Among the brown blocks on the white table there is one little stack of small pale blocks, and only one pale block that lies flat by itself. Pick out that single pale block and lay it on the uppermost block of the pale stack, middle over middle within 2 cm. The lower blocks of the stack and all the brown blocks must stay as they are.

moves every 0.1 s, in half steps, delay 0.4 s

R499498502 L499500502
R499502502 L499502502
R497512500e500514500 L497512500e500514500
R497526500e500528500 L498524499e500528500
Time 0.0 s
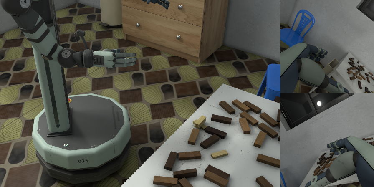C536 R487654523580516558560481422081t513490603i518589604m503590605r489590602e407599505 L522654646528513405406482470081t513510603i518411604m503411605r489410602e479601727

R500536500e500538500 L500536500e500538500
R500546500e499548502 L499546502e501546498
R497554500e498556503 L497556500e501554496
R497546500e499548502 L497548500e501548498
R499540502e500542500 L499538502e500540500
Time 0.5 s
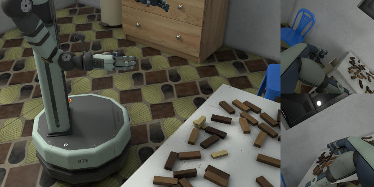C536 R487660523580516558560481422081t513490603i518589604m503590605r489590602e407604505 L523660646528513405406482470081t513510603i518411604m503411605r489410602e479607727

R499542502e501542498 L499540502e499542502
R499542502e501544498 L499544502e500544500
R499544502e500546500 L497546500e500546500
R499544502e500546500 L497544500e500546500
R497540500e500542500 L499540502e500542500
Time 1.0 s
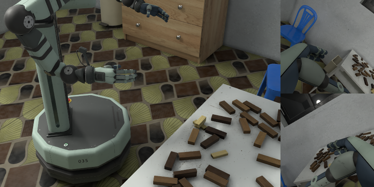C536 R487673523580516558560481422081t513490603i518589604m503590605r489590602e406618505 L522673646528513405406482470081t513510603i518411604m503411605r489410602e479620727

R498540499e500542500 L500540500e500542500
R500542500e500544500 L500542500e500544500
R499538502e501540498 L499538502e499540502
R499528502e502530497 L499528502e498532503
R497514500e502514497 L497514500
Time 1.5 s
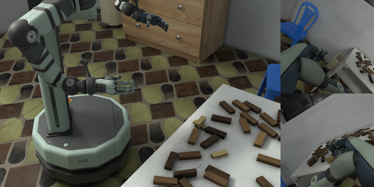C536 R487685523580516558560481422081t513490603i518589604m503590605r489590602e406630505 L522685646528513405406482470081t513510603i518411604m503411605r489410602e479632726

hold
hold
hold
hold
hold
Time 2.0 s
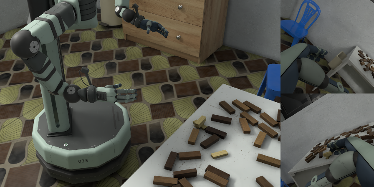C536 R487691523580516558560481422081t513490603i518589604m503590605r489590602e407636505 L522692646528513405406482470081t513510603i518411604m503411605r489410602e479639727

Rm500499500
Ri498500500m500487500r500493501
Ri497500500m500460488r500468497
Ri496500500m501453471r501447475
Ri497500500m502464460r502454458
Rm502484469r502476461
Ri499500500
Rm500499495r501499493
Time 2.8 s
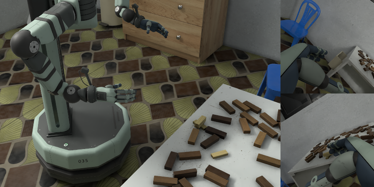C536 R487691523580516558560481422073t513490603i516589604m503562600r489569602e407636505 L522692646528513405406482470081t513510603i518411604m503411605r489410602e479639727

Rr500500495
R505498496t500503501i500497501m500500499
R515498486499502504500t500507501i500494501
R530500470498506509500t500510501i500491501
R546500454498508513500t500511500i500490500
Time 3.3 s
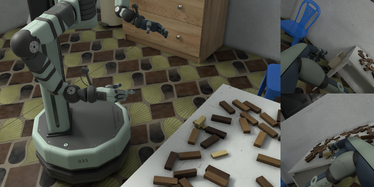C536 R487691523580516558560481422061t513489603i513589604m505537563r492533559e407636505 L522692646528513405406482470081t513510603i518411604m503411605r489410602e479639727

R558498441495510516500t500511500i500490500
R563498435496512519500t500511500i500494500
R562498434496514519500t500505500i500494500
R563496432494514518500i500498500
R564496430494512518500t500508500i500490500m500500499r500501499 L499498502
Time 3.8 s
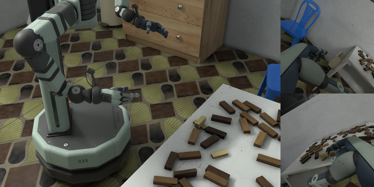C536 R495692514581523554558485420044t513501604i513577605m505537563r492533556e415631500 L522692646528513405406482470081t513510603i518411604m503411605r489410602e479639727

R563498432496512519500t500499500i500498500m500500499
R563498432496514519500t500501500i500498500m500499500
R564498433496514519500m500500501r500500501
R566500434496512519500
R565502436496512519500
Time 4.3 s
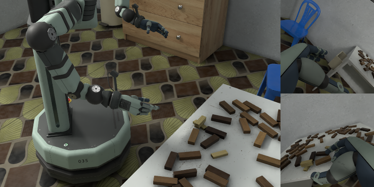C536 R513693495580541544552491415029t513511605i513568605m505537562r492534555e426623496 L522692646528513405406482470081t513510603i518411604m503411605r489410602e479639727

R568504435496512519500
R570510439496512519500
R568516448496512519500
R566520457494512518500
R557522470497510515500
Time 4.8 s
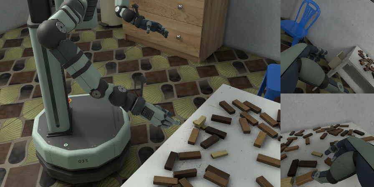C536 R532695476575557534543497410030t513510605i513568605m505537563r492534556e437623494 L522692646528513405406482470081t513510603i518411604m503411605r489410602e479639727

R541520485497508510500
R522512497498504506500
R507504500
hold
hold
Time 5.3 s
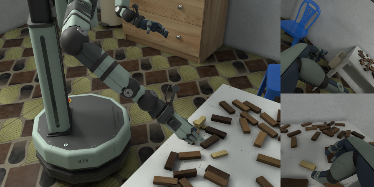C536 R549701464568569525535500406030t513510605i513568605m505537563r492534556e454629494 L523692646528513405406482470081t513510603i518411604m503411605r489410602e478639727

hold
hold
hold
R498496503
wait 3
R509508502t500504500i500496500
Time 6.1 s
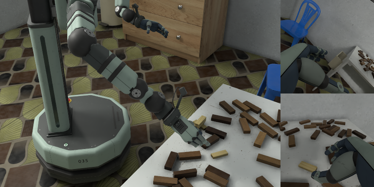C536 R551702464567570524534500406030t513510605i513568605m505537563r492534556e455629494 L522692646528513405406482470081t513510603i518411604m503411605r489410602e478639727

R523520502500500497500t500505500i500495500
R542536504502500494500t500505500
R554548505503498492500t500504500i500496500m500500499r500500499
R549552504502498491500t501513498i501488498m500500497r500500498
R535548503t500501500i500499500m500500499r500499500
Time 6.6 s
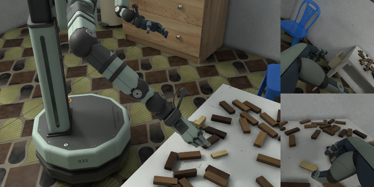C536 R554705464567570524534500406026t513513605i513565605m505537563r492534556e459631495 L522692646528513405406482470081t513510603i518411604m503411605r489410602e478639727

R520534503500500497500m500500501
R510522503i499506501r500500501
R503518502m500500501
R499516502
R498508503
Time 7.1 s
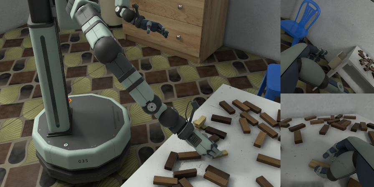C536 R565718465570566526535500406017t513519604i513560605m505537562r492533555e476641501 L523692646528513405406482470081t513510603i518411604m503411605r489410602e478639727

R498504503500500500500
Rt498500500
hold
Rt498502500i500498500
Rt498505500i500495500
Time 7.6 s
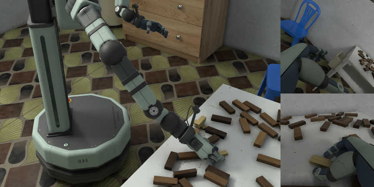C536 R566721465571565526535500406021t514516605i513562605m505537563r492534556e478645503 L522692646528513405406482470081t513510603i518411604m503411605r489410602e478639727

hold
R499502502t498505500i499495500
Rt498505500i499494500
Rt498505500
Rt498505500i500493500
Rt499505500i501492500
Rt499506499i501492499
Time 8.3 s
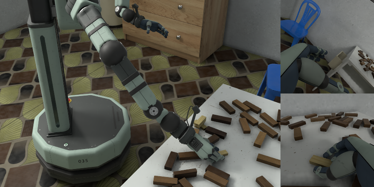C536 R566721464571565526535500406014t514521605i513559606m505537562r492534556e478645503 L522692646528513405406482470081t513510603i518411604m503411605r489410602e479639727

Rt499502499i500495499
Rt499507498i501492497m500500499r500500499
Rt500512497i502488496m500500497r500500497
Rt500515495i502485495
Ri502486495m500500497
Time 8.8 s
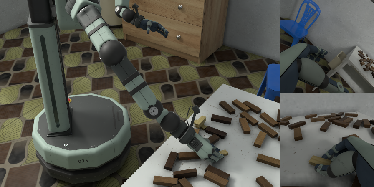C536 R566721465571565526535500406008t514525605i513553606m505537562r492534556e478645503 L522692646528513405406482470081t513510603i518411604m503411605r489410602e479639727

Rm500500497r500500498
Rr500500498
hold
R498500503m500500497r500500498
R498490503
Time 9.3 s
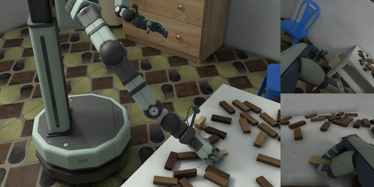C536 R566721465571565526535500406006t514525604i513552606m505537558r492534552e478645503 L522692646528513405406482470081t513510603i518411604m503411605r489410602e479639727

R496476505
R494454511500494500500t500510498i501490497m500500498r500501498
R492442524500486500500t500507499i500493498m500501498
R490448537500476500500m500500499
R487464548500468500500m500500501r500501500
R486478552500466500500t501510497i501492498
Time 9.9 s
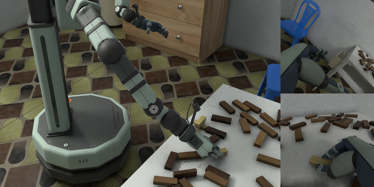C536 R565716466570566527536500407006t513525604i513552606m505537555r492534549e475640501 L523692646528513405406482470081t513510603i518411604m503411605r489410602e478639727

R488486553500466500500t501511497i501491497
R487492555500464500500t501508498i501493498
R487496555500464500500
R487500555500468500500
R486502552500474500500
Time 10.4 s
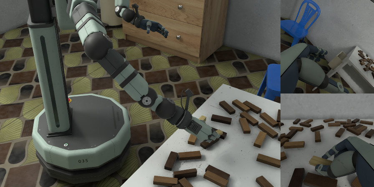C536 R562708479560566546560500420007t513525605i513552606m506537555r492536549e466634497 L522692646528513405406482470081t513510603i518411604m503411605r489410602e478639727

R488502543500482500500
R492500531500488500500
R495500516
hold
hold
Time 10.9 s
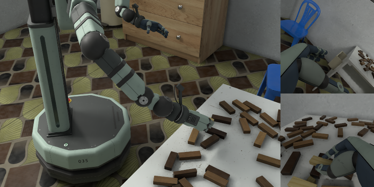C536 R558708493546566560579500439007t514525605i513552606m506537555r492536549e464633496 L522692646528513405406482470081t513510603i518411604m503411605r489410602e478639727

hold
R494498511
R491498523500498500500
R486498532
R485500534500498500500
R488504526
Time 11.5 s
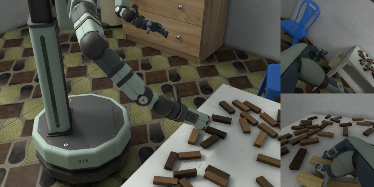C536 R558708495544566561581500441007t514525605i513552606m506537555r492536549e464633496 L522692646528513405406482470081t513510603i518411604m503411605r489410602e478639727

R492508514
R496510509
R498510506
R498510503
R497510500
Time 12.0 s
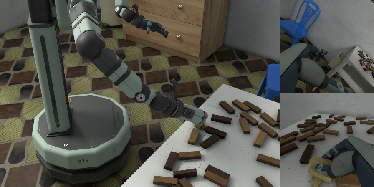C536 R555709503543566562582500442007t514525605i513552606m506537555r492536549e462632495 L522692646528513405406482470081t513510603i518411604m503411605r489410602e478639727

hold
R499500502
hold
hold
Rt500505499i501494499
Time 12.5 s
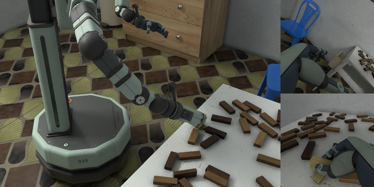C536 R554713503543566562582501442007t514525605i513552606m506537555r492536549e464634496 L522692646528513405406482470081t513510603i518411604m503411605r489410602e478639727

Rt500502500i500498500
Rt500499500i500500499
Ri500501500
Rt500499500
Ri500501500
Rt500497500i500503500
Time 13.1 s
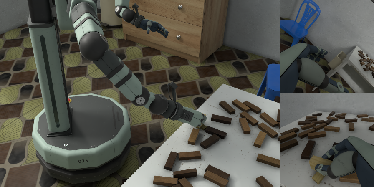C536 R554713503543566562582500442008t514524605i513553606m506537555r492536549e464634496 L522692646528513405406482470081t513510603i518411604m503411605r489410602e478639727

Rt500494499i500506499m500500502r500499502
Rm500499504r500499504
Rt500497500m500500504r500499505
Rt499499500m500500505r500499504
Rr500499503
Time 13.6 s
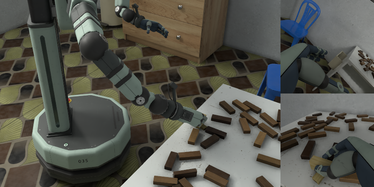C536 R554713503543566562582500442013t513521605i513557606m506537555r492535549e464634496 L522692646528513405406482470081t513510603i518411604m503411605r489410602e478639727

R499496502t499499500i500502500m500500503
R497488500t500495500i500505500
R496476499t500492500i500508500
R488462496t500489500i500510500
R480448490t500491500i500508500
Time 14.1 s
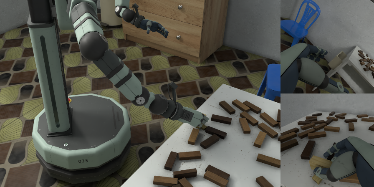C536 R554712503543566562582500442018t513518605i513561605m506537561r492534555e464633496 L522692646528513405406482470081t513510603i518411604m503411605r489410602e478639727

R466442482e442476487
R451442476e433474493
R441444469e431476499
R439448468e434476501
R443460470
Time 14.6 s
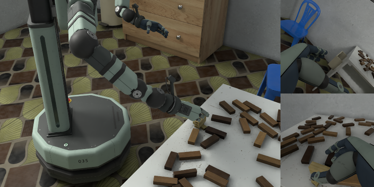C536 R550702501544566562582500442036t512506605i513572605m506537562r492534555e453629494 L522692646528513405406482470081t513510603i518411604m503411605r489410602e478639727

R453468476
R467476483
R478484489
R488492493
hold
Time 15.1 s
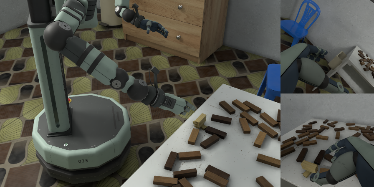C536 R536689493544566562582500442037t513506605i513573605m506537562r492533555e436623494 L522692646528513405406482470081t513510603i518411604m503411605r489410602e479639727

hold
R499498502
hold
hold
hold
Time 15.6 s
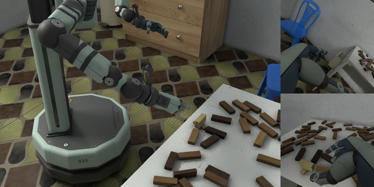C536 R533688491543566562582500442037t513506605i513573605m506537562r492533555e433622494 L522692646528513405406482470081t513510603i518411604m503411605r489410602e479639727

hold
hold
hold
hold
hold
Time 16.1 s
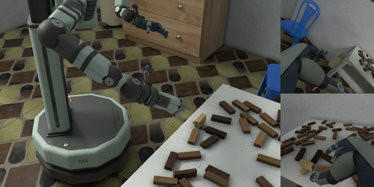C536 R533688491543566562582500442037t513506605i513573605m506537562r492533555e433622494 L522692646528513405406482470081t513510603i518411604m503411605r489410602e479639727

hold
hold
hold
hold
hold
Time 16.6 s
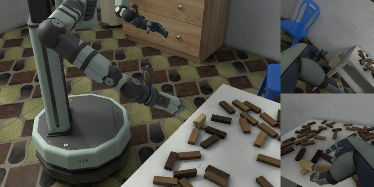C536 R533688491543566562582500442037t513506605i513573605m506537562r492533555e433622494 L522692646528513405406482470081t513510603i518411604m503411605r489410602e479639727

done
